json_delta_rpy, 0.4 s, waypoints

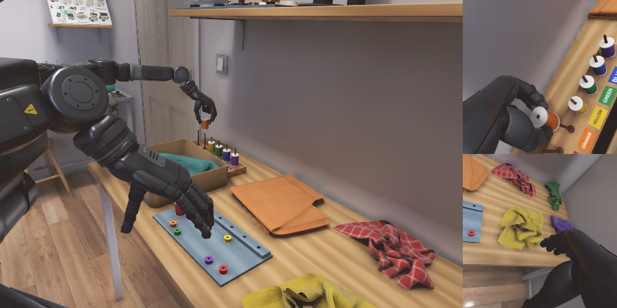R 421 -325 271, 0 0 -100, 100 0 0, 96, tips 15 -12 123, 21 106 124, 4 106 125, -13 107 122, -28 104 102. L 536 601 160, 0 0 -100, -100 4 0, 25, tips 15 -26 124, 24 -65 125, 6 -66 125, -10 -41 59, -22 -41 53. Base. Camera 456 -741 559, 14 91 -38, 99 -14 3

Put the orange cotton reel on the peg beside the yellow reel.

{"right": {"position": {"x": -0.1, "y": -0.2, "z": 0.0}}, "left": {"position": {"x": -0.1, "y": 1.4, "z": -12.2}, "rotation": {"roll": 0.3, "pitch": -0.2, "yaw": 0.1}, "grip": 0.11, "thumb": {"thumb_x": 0.8, "thumb_y": -6.1, "thumb_z": -0.8}, "index": {"index_x": -0.9, "index_y": 2.5, "index_z": -0.4}, "middle": {"middle_x": 0.0, "middle_y": 2.7, "middle_z": -1.1}, "ring": {"ring_x": -0.1, "ring_y": -0.1, "ring_z": -0.1}, "little": {"little_x": 0.2, "little_y": 0.0, "little_z": -0.1}}, "base": {"forward": -0.1, "left": 0.0, "turn_left": 0.0}}
